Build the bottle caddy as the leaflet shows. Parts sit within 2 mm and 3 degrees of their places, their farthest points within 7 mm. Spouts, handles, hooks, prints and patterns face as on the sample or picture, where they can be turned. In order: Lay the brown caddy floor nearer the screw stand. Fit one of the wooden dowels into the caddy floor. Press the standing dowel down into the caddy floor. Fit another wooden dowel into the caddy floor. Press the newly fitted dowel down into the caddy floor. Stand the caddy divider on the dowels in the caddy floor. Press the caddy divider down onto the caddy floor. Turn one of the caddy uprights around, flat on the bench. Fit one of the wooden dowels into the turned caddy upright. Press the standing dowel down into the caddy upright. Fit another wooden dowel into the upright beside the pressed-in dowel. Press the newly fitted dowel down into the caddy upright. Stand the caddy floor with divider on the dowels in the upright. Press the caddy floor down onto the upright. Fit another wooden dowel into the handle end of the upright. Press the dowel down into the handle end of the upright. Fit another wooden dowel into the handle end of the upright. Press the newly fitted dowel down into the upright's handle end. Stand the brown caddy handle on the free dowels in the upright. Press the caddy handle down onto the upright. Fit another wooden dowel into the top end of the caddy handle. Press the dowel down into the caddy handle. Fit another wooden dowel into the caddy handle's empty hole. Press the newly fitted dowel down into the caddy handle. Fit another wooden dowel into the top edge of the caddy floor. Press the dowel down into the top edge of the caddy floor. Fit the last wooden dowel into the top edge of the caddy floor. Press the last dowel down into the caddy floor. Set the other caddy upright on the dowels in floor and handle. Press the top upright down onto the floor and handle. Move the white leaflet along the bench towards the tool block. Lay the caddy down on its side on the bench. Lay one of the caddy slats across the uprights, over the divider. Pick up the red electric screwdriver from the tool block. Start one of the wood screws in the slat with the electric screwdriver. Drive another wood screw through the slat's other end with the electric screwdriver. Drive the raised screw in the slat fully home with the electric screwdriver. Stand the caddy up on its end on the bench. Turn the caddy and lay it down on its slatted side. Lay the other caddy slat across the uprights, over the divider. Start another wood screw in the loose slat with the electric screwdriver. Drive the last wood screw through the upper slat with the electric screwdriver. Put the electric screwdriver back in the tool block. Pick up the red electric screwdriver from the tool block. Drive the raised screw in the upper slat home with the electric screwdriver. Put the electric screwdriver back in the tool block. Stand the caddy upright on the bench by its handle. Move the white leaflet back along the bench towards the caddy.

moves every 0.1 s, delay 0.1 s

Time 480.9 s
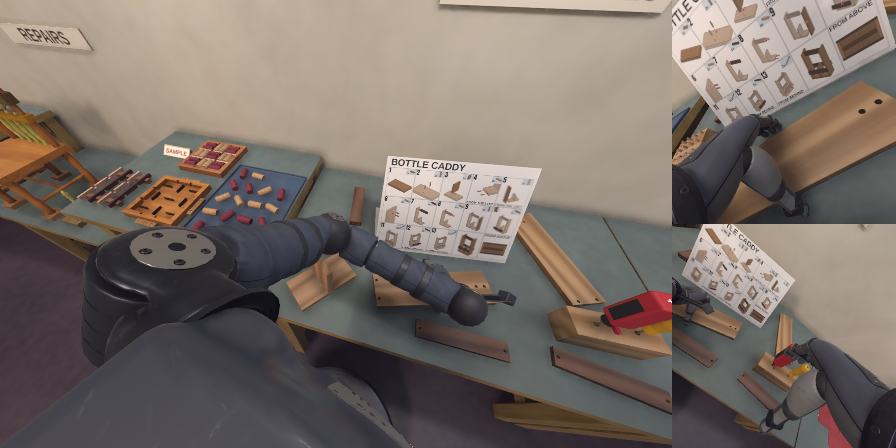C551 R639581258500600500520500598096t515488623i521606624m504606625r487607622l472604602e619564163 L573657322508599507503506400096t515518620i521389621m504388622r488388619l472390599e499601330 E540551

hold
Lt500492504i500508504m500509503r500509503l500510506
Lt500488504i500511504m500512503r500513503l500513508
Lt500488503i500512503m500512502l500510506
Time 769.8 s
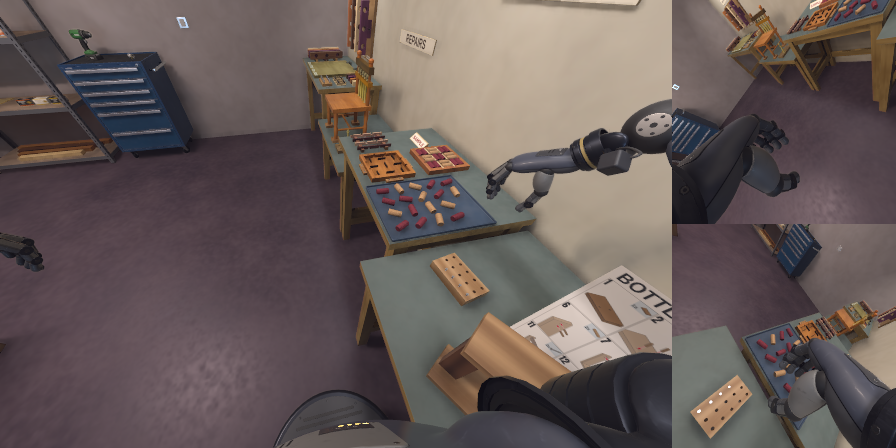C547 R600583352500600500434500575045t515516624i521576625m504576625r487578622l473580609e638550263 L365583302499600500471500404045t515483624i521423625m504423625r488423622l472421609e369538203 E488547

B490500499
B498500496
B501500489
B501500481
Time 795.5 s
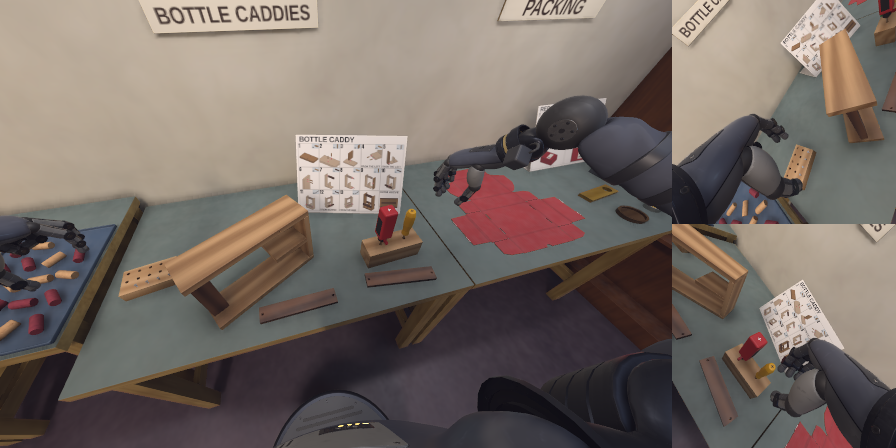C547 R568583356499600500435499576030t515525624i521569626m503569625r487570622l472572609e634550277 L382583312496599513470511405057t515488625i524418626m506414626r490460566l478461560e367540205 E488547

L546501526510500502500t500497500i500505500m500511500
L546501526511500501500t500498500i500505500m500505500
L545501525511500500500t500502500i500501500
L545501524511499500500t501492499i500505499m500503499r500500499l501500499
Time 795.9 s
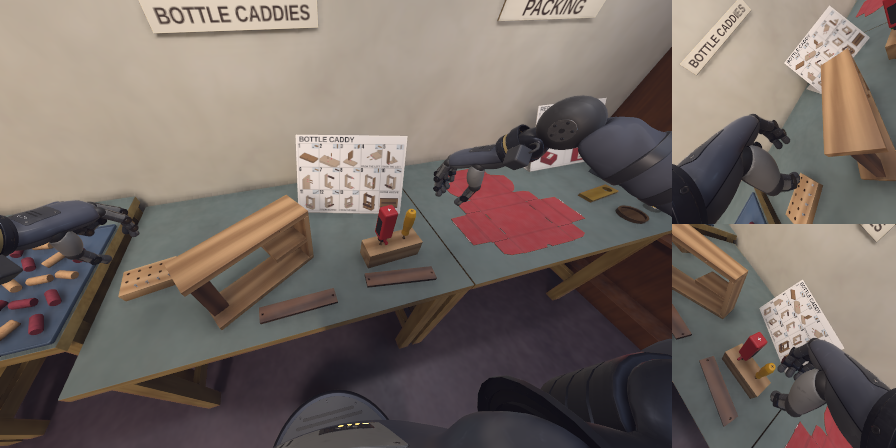C547 R568583356499600500435499576030t515525624i521569626m503569625r487570622l472572609e634550277 L401584323495596527470525408044t515483625i524425626m506423626r490460566l478461560e364551215 E488547

L546502524511499500500t500498500i500501500m500503500r500499500
L546502524511498500500t500493499i500504499m500504499r500500499
L546502524511497500500t500502500i500499500m500501500r500500501
L546502523511497499500
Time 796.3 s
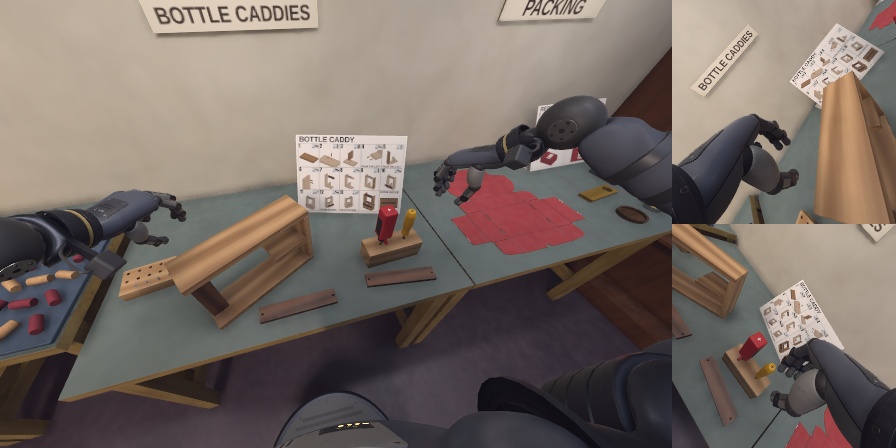C547 R568583356499600500435499576030t515525624i521569626m503569625r487570622l472572609e634550277 L421584334494591542473539412036t515478624i524428625m506427625r490460565l479461559e366569234 E488547

L547502522512496499500t500503500
L548503520513495499500m500499500e527544547
L549504518513495499500
L548505515514494499500
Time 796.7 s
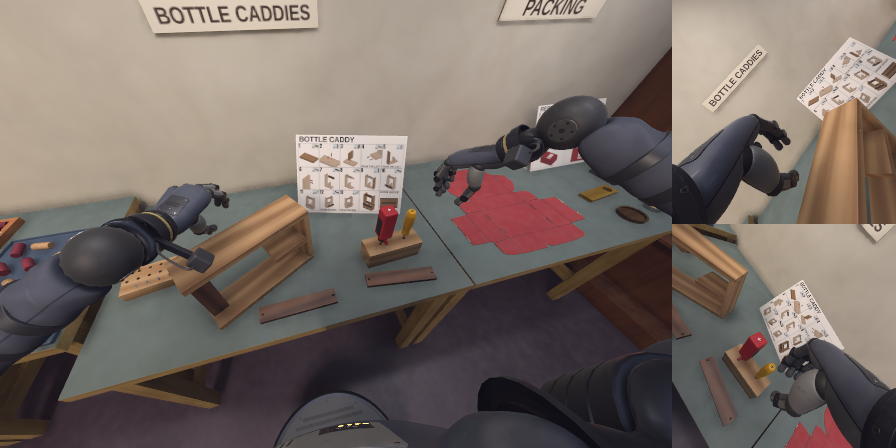C547 R568583356499600500435499576030t515525624i521569626m503569625r487570622l472572609e634550277 L442585344493582557479554419040t515481624i524426625m506426625r490460566l479461559e377588254 E488547

L547507512514493499500
L544508506515492499500
L540509499516492499500e545539511
L532511490516491500500e538534499
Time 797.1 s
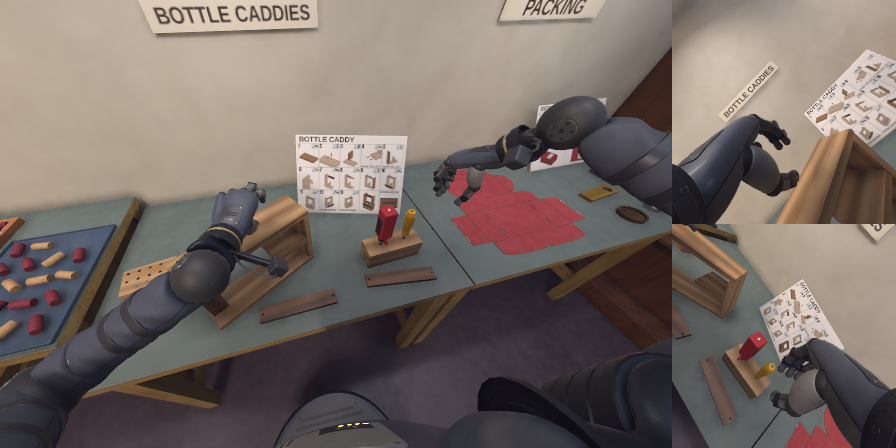C547 R568583355499600500435499576030t515525624i521569626m503569625r487570622l472572609e634550277 L461588347487568572489571430040t515481624i524426625m506425625r490460566l479461559e397607264 E488547

L524512484516491501500e532530490
L516514478517491501500e523526481
L509515476517491501500
L501516476517492501500
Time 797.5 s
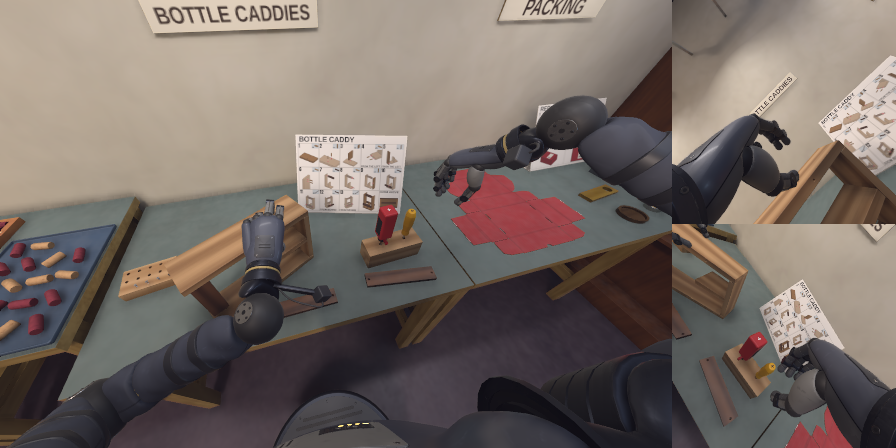C547 R568583356499600500435499576030t515525624i521569626m503569625r487570622l472572609e634550277 L468594339476550583496585448040t515481624i524426625m506425625r490460566l479461559e407618257 E488547

L496516477517494502500
L491517481517495502500
L487517486518495501500
L483517491518496500500
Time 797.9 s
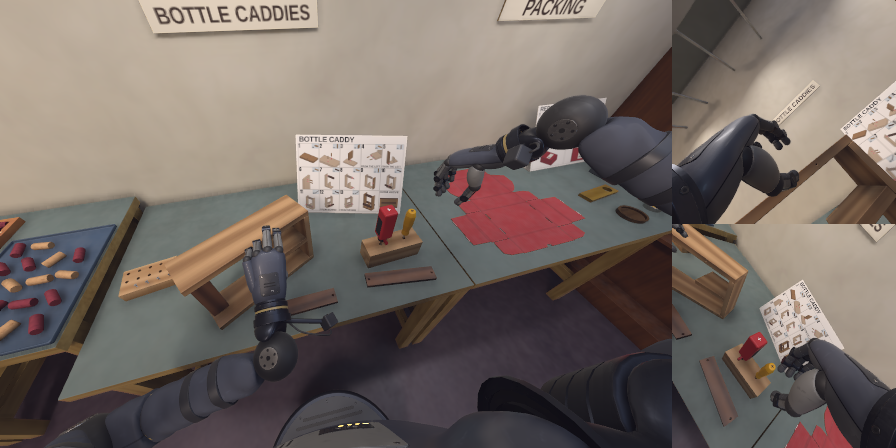C547 R568582356499600500435499576030t515525624i521569626m503569625r487570622l472572609e634550278 L465600331468527591498596471040t515481624i524426625m506425625r490460566l479461559e406621246 E488547

L482517494518498499500
L483515497516498499500e493496498
L486512498514499499500
L490508500510499499500
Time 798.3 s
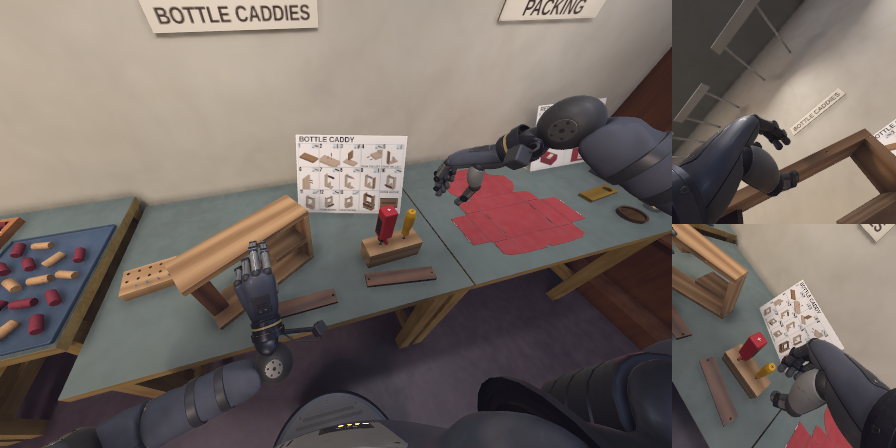C547 R568583356499600500435499576030t515525624i521569626m503569625r487570622l472572609e634550277 L458606329466505594500600495040t515481624i524426625m506425625r490460566l479461559e403620244 E488547

L493505500506499499500
L496502500
hold
hold
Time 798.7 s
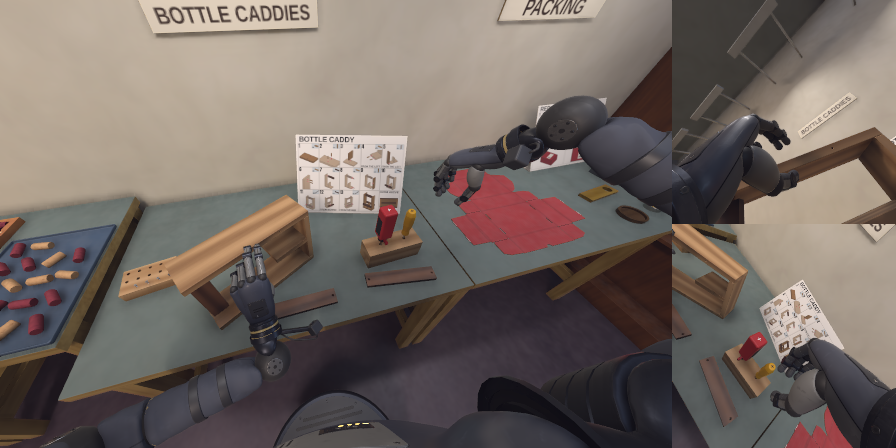C547 R568583356499600500435499576030t515525624i521569626m503569625r487570622l472572609e634550277 L456607329466500594500600500040t515481624i524426625m506425625r490460566l479461559e403620244 E488547

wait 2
L500500503
L498500507500499501500
L496500512
L495501515
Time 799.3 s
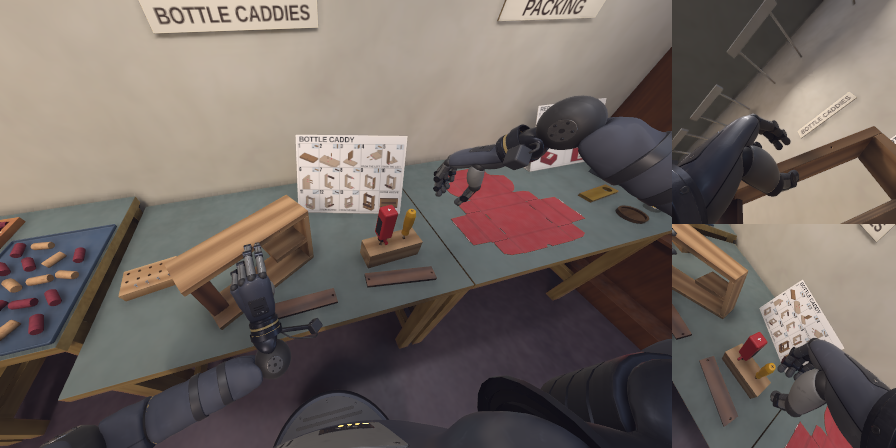C547 R568583356499600500435499576030t515525624i521569626m503569625r487570622l472572609e634550277 L455607331465500594499600500040t515481624i524426625m506425625r490460566l479461559e403620246 E488547

L494501517
L494500519
L493500519
L493500518
